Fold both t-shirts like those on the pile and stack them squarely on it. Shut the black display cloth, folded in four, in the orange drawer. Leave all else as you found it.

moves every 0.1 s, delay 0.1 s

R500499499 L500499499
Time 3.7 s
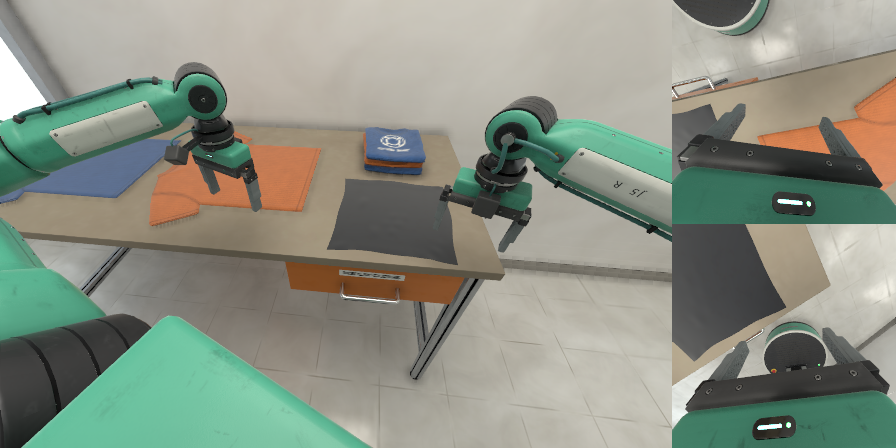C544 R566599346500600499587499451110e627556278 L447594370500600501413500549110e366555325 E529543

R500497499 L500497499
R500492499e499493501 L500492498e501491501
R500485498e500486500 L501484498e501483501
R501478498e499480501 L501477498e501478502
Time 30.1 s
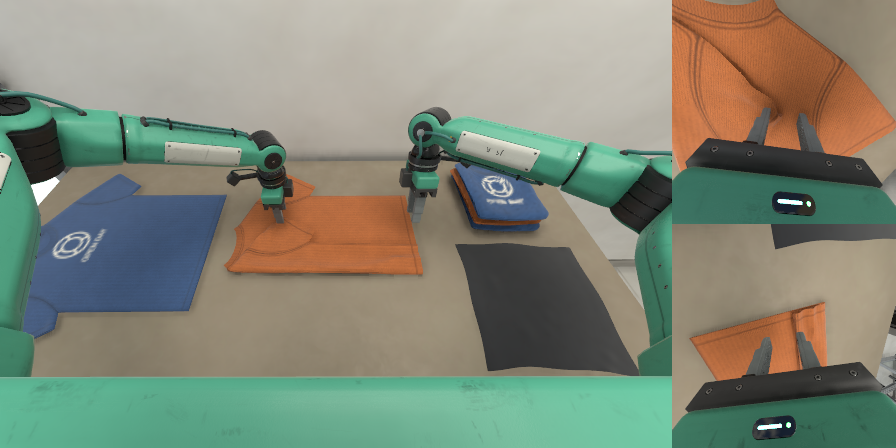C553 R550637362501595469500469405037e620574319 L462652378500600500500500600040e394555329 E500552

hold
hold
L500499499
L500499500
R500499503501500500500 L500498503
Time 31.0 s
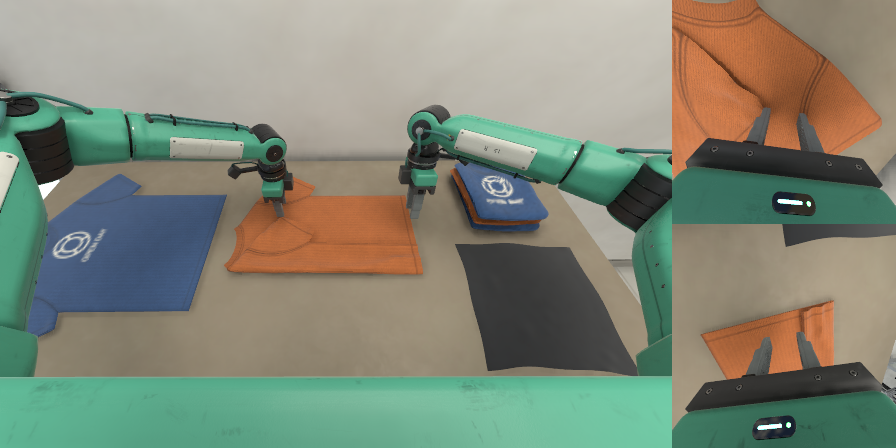C553 R550637366501596472500472404037e619574320 L462651383500600500500500600040e396556330 E500552

R500510528509500501500e494503503 L498495531e519505508
R500511527510499501500 L498496532e520508508
R500511525510500500500 L498498531e522511509
R499513523509500500500 L498501531
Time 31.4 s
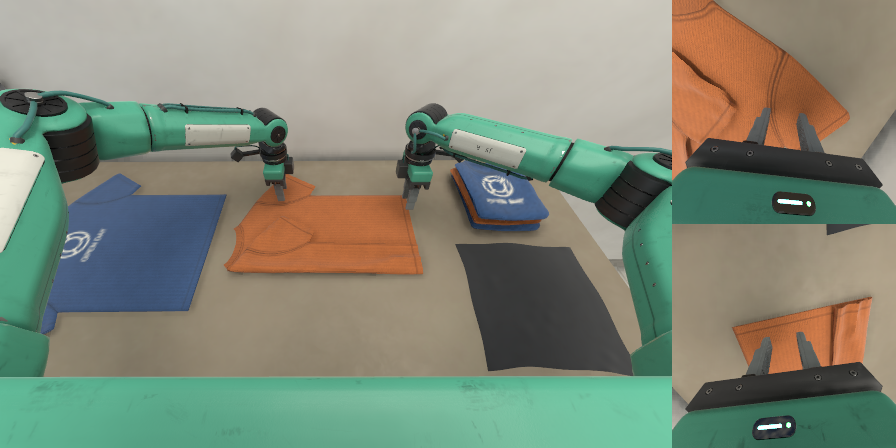C553 R550642379500599486501486401037e616575322 L461649398500600500500500600040e402558332 E500552

R499515522508500500500 L498504531
R499517520507500500500 L499505530
R500517517506500500500 L499506527
R501513511505500500500 L499504519
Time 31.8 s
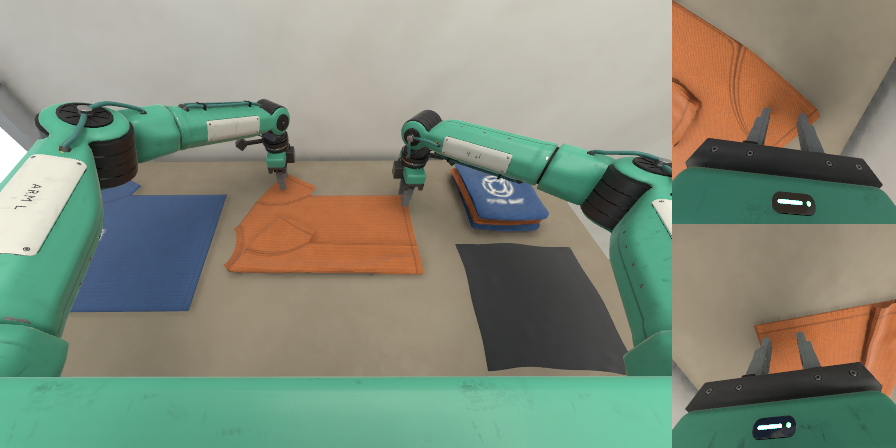C553 R550649388500600496501496400037e613578323 L461651411500600500500500600040e412564335 E500552

R500508506 L499503511
R499503501502500500500 L499500504
hold
hold
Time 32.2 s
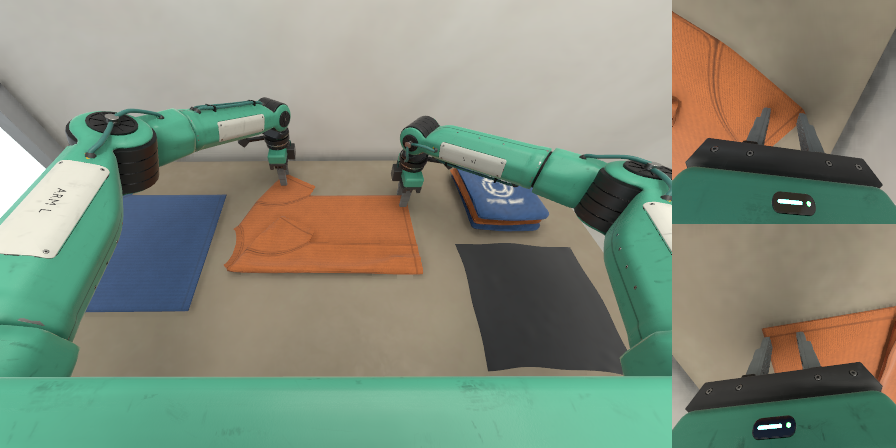C553 R550653391500600500501500400037e612579323 L460653415500600500500500600040e418568337 E500552

hold
R500499500 L500500499
R500501500 L500502499
R499504499 L500504498
R499506498 L499505498
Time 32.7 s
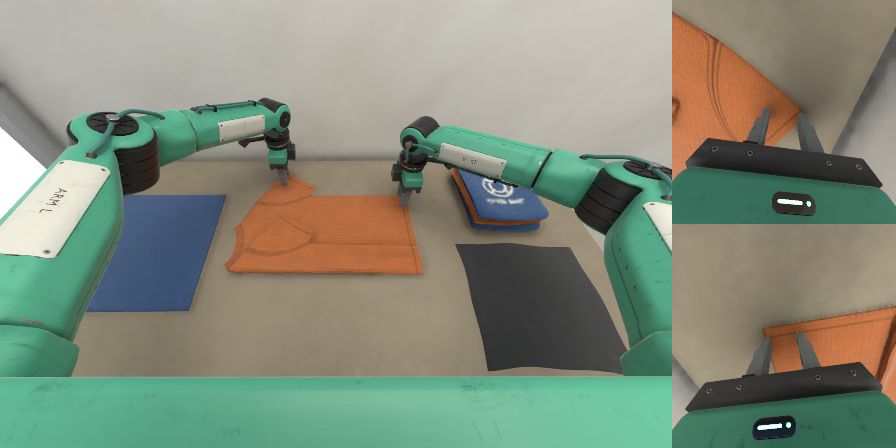C553 R550653391500600500501500400037e612580323 L460653416500600500500500600040e418568337 E500552

R500505499 L499505499
R500504499 L500504499
R500503499500500500497 L500504499
R500503499500500500496 L500503499
